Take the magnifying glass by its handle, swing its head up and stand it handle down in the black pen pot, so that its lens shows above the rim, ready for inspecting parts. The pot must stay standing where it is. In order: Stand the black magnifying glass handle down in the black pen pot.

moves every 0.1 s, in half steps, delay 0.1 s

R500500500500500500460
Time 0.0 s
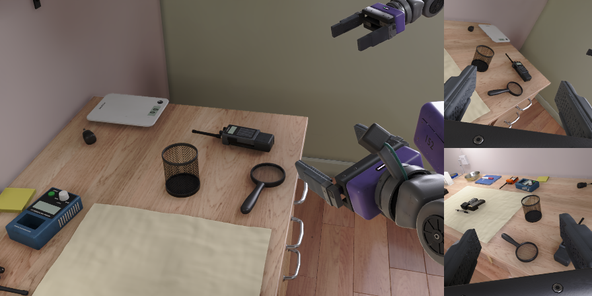C535 R569608513411525462462504592094e615524508 L535599388461521590586473544094e581517319

R494506496500498500460
R484514490499494498460
R469526479500490496460
R454538470500486496463
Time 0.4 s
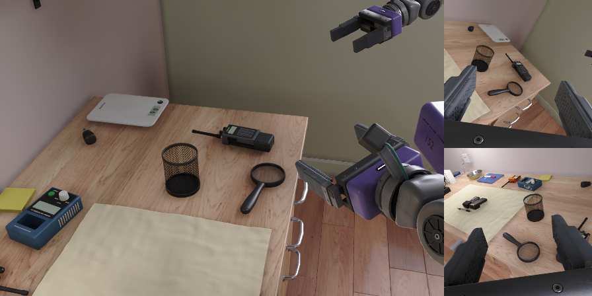C535 R567610511413526459459505591070e614525509 L535599388461521590586473544094e581517319

R443550460502480495500
R432562452503478492500
R428568447507476490500
R428570447508476490500
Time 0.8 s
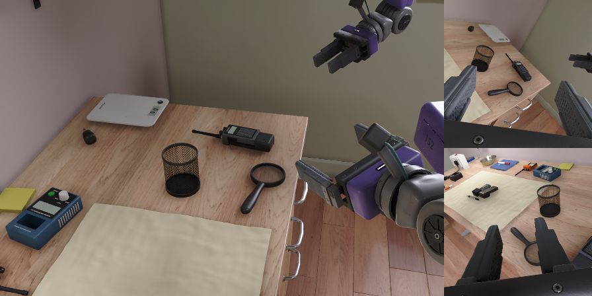C535 R553622502421531447446506584040e606531512 L535599388461521590586473544094e581517319

R431572448510478489500
R433574449512478488500
R434576451515478489500
R437580452515478489500
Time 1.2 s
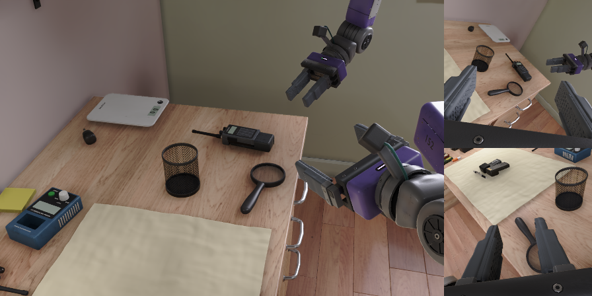C535 R538639490435541436432505573040e592541513 L535599388461521590586473544094e581517319

R442584454517480488500
R445586455521480488500
R450590457523478488500
R456594461523478488500
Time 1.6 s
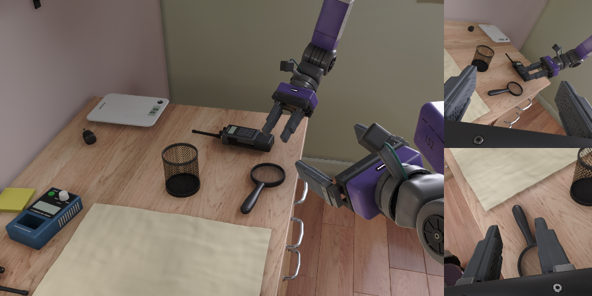C535 R525657480450555433421502561040e577552509 L535599388461521590586473544094e581517319

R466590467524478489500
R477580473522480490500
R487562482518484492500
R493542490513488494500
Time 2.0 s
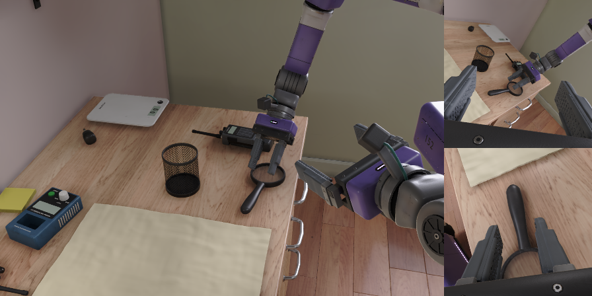C535 R518676473466569437412500547040e564565501 L535599388461521590586473544094e581517319

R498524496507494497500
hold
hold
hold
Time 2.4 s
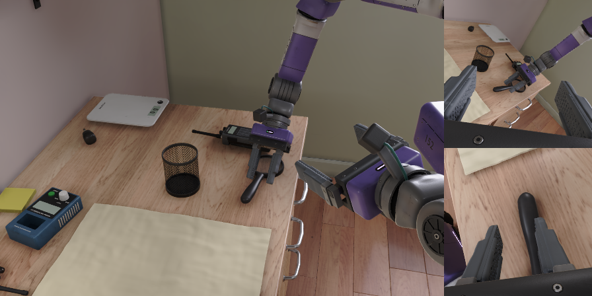C535 R517681472470573439410500544040e560568498 L535599388461521590586473544094e581517319

hold
R499502512
R499504522
R500510535
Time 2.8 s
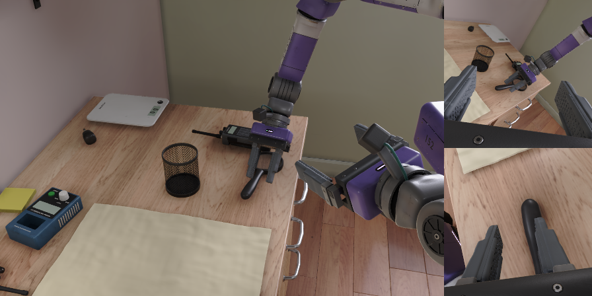C535 R517681474470573439410500544040e560568498 L535599388461521590586473544094e581517319

R499514542500498500500
R499518538
R497518528
R498518514
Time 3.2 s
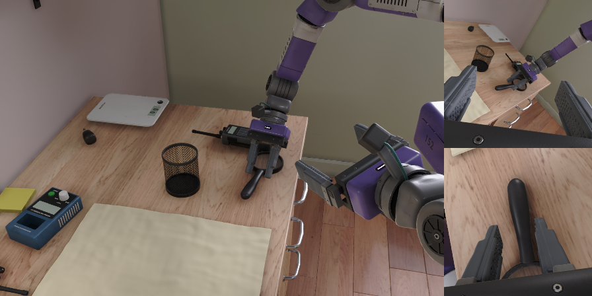C535 R517684482471573438410500543040e561573499 L535599388461521590586473544094e581517319

R496516506
R498510501
hold
hold
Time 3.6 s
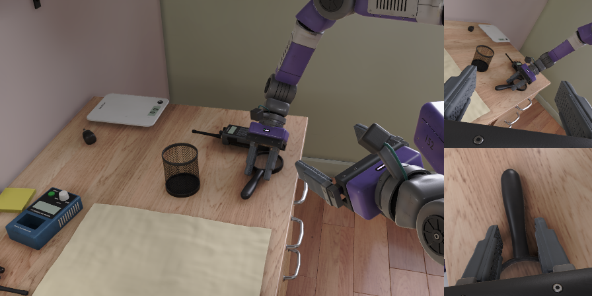C535 R517687483471573438410500543040e561577499 L535599388461521590586473544094e581517319

R500500500500500500460
hold
hold
hold
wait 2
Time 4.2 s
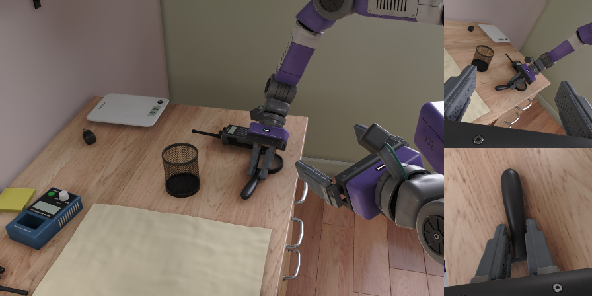C535 R517687483471573438410500543018e561577499 L535599388461521590586473544094e581517319

hold
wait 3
R497486499502498505500
R496468500505496511500
R489444500511490519500
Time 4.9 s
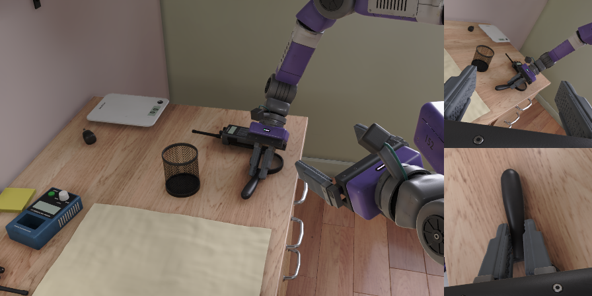C535 R517686483470573439409498542018e562576499 L535599388461521590586473544094e581517319

R482426499518484529500
R469412499528474538500
R460408498540464539500
R452416495548458538500
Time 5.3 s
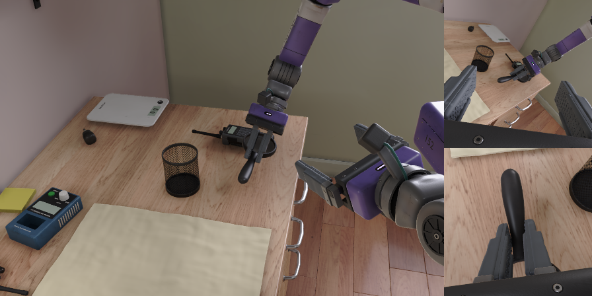C535 R512671483461574445408474529018e565560502 L535599388461521590586473544094e581517319

R450428496551456534500
R450438496553456531500
R448444497556456527500
R446450498557456525500
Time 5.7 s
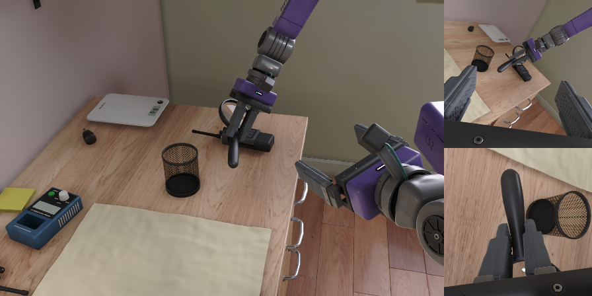C535 R501654482456582462417447483018e567543497 L535599388461521590586473544094e581517319

R444454497559456524500
R442458498560458521500
R437460497560460521500
R434466495560460521500
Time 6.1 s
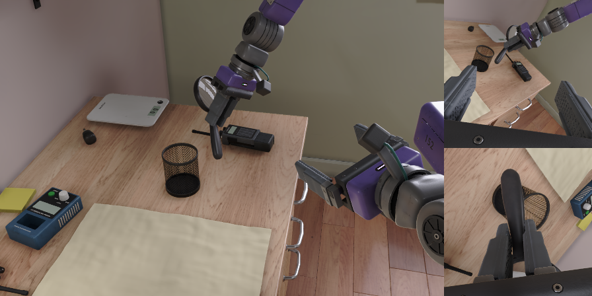C535 R489644482451586484440454435018e564535488 L535599388461521590586473544094e581517319

R431474494559462519500
R432484495555468515500
R438492495547476512500
R453498493535484509500
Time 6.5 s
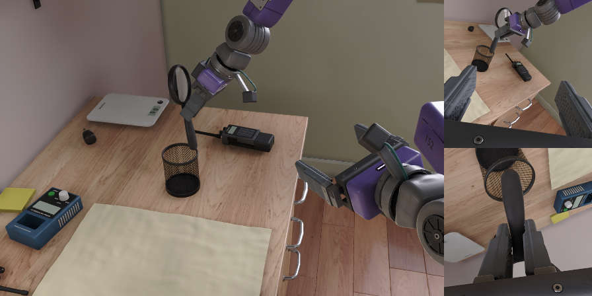C535 R474638481441580506468484407018e557533475 L535599388461521590586473544094e581517319

R469502494522490505500
R484502498
R496502502503500501500
hold
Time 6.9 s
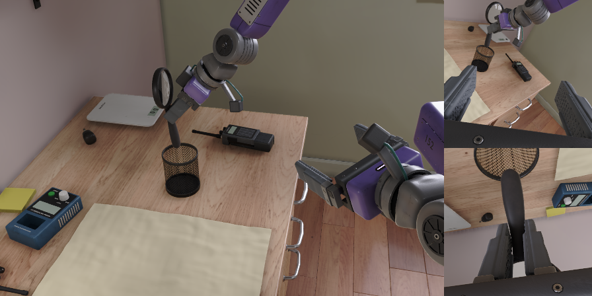C535 R466638480436576515477500403018e551536467 L535599388461521590586473544094e581517319

R502500499
R500500500
R500512500499500498500
R502528499498500496500
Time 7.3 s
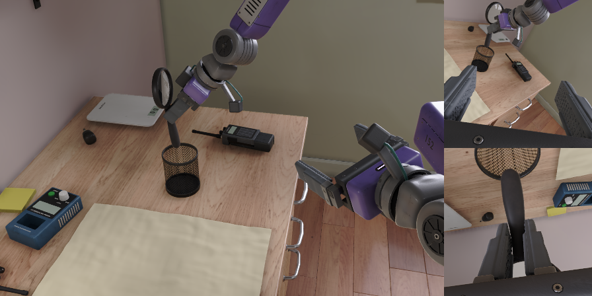C535 R466639480436576516477500403018e551536467 L535599388461521590586473544094e581517319

R502546499497500488500
R504560498495498480500
R505570496494498472500
R505572498492500467500
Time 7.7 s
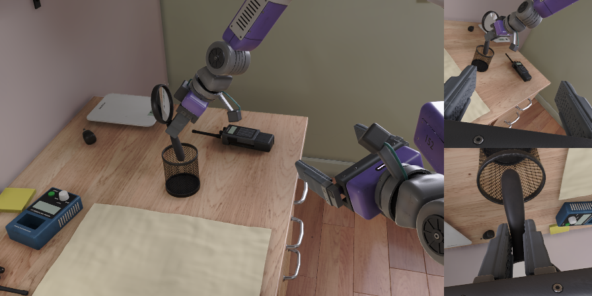C535 R467651480446583513477500403018e547543463 L535599388461521590586473544094e581517319

R504564498493500470500
R505556498496500476500e479572463
R505542498498500486500e487554475
R502528499499500494500e492536493
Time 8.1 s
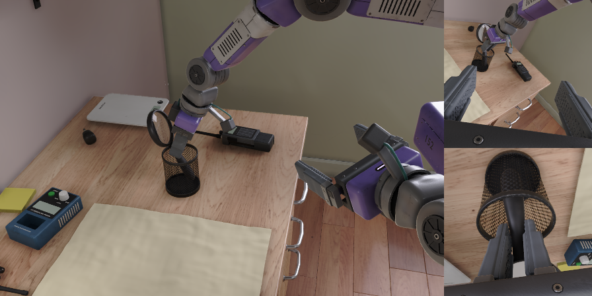C535 R468664479465593508478500403018e541559452 L535599388461521590586473544094e581517319

R500520500498500496500
R501518502
R501510502
hold
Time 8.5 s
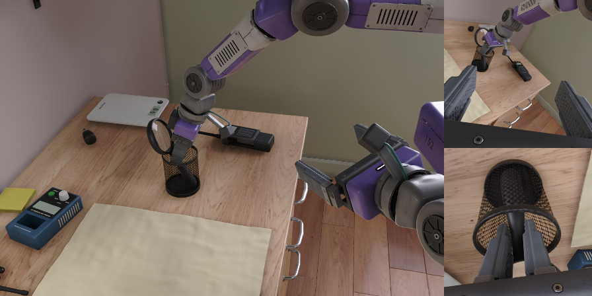C535 R468669479467594507478500403018e540565451 L535599388461521590586473544094e581517319

hold
R500500500500500500510
R500500500500500500506
hold
hold
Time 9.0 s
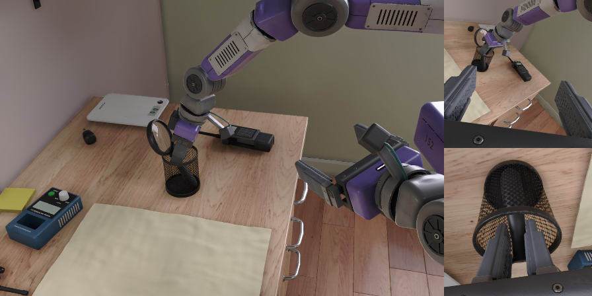C535 R468669479467594507478500403027e540565451 L535599388461521590586473544094e581517319

hold
hold
hold
hold
R504490498
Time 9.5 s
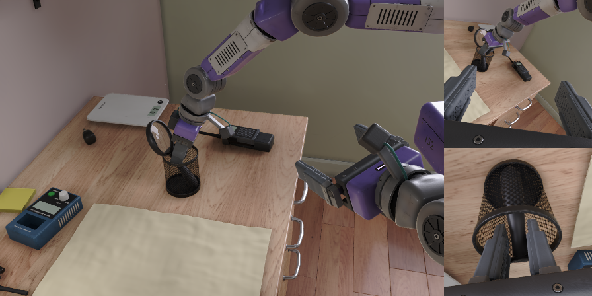C535 R468669479467594507478500403024e540565451 L535599388461521590586473544094e581517319

R508476499502500504500
R514460496504500514500
R523452496504502523500
R531450495505502526500
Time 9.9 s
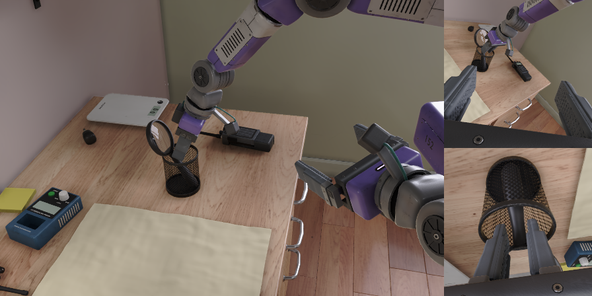C535 R471663479460591509477500403024e541557452 L535599388461521590586473544094e581517319

R535450495507500530500
R532448492507498530500e552448606
R527446492506498528500
R524458489505500520500
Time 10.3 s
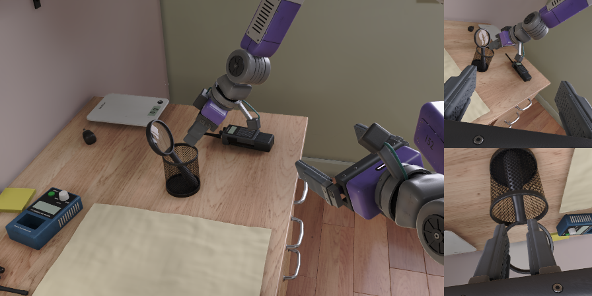C535 R478651477442580514478500403024e551542472 L535599388461521590586473544094e581517319

R519472494502500510500
R512486497
R504496500
hold
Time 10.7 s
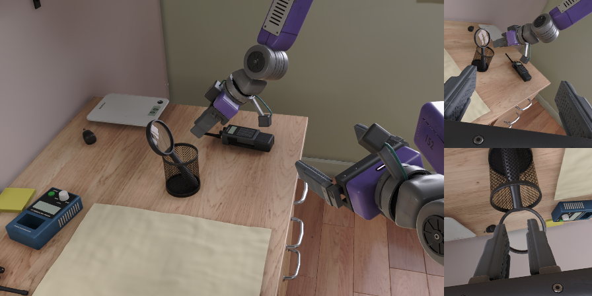C535 R482646476436575515478500403024e556537478 L535599388461521590586473544094e581517319

R500500500
hold
R500500500500500500540
R500500500500500500540
R500500500500500500540
R500500500500500500540
R500500500500500500540
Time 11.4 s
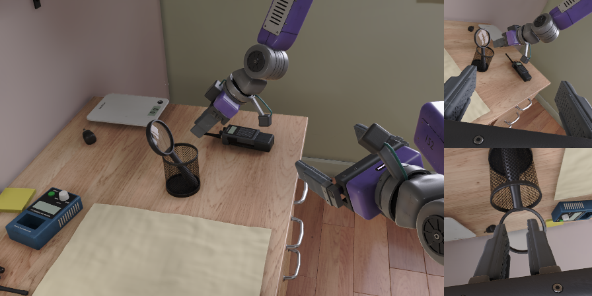C535 R482646476436576515478500403024e556537477 L535599388461521590586473544094e581517319

R500500500500500500540
R500500500500500500540
R500500500500500500532
hold
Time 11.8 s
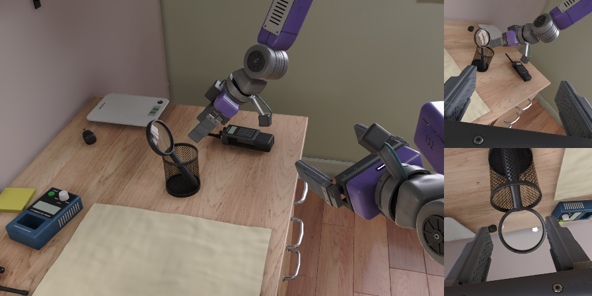C535 R482646476436576515478500403064e556537477 L535599388461521590586473544094e581517319

hold
hold
hold
hold
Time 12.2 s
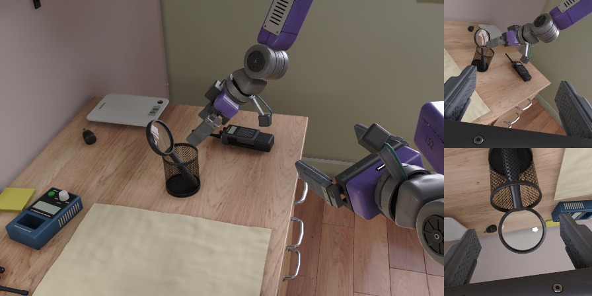C535 R482646476436575515478500403094e556537477 L535599388461521590586473544094e581517319

hold
hold
hold
hold
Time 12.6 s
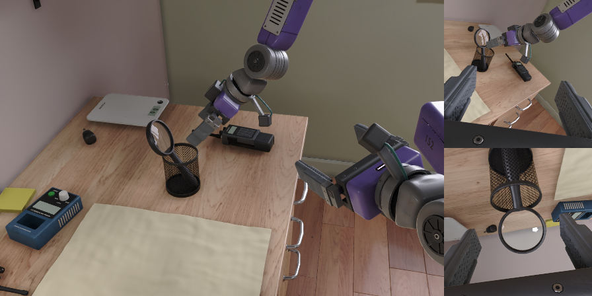C535 R482646476436576515478500403094e556537477 L535599388461521590586473544094e581517319

hold
hold
hold
hold
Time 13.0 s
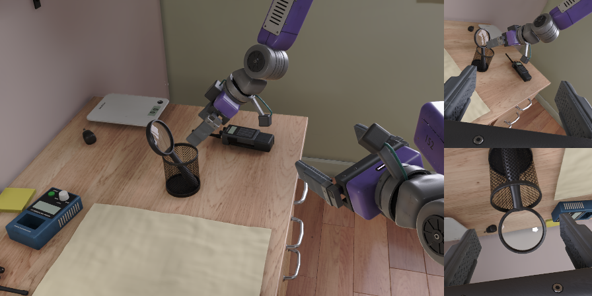C535 R482646476436576515478500403094e556537477 L535599388461521590586473544094e581517319

done
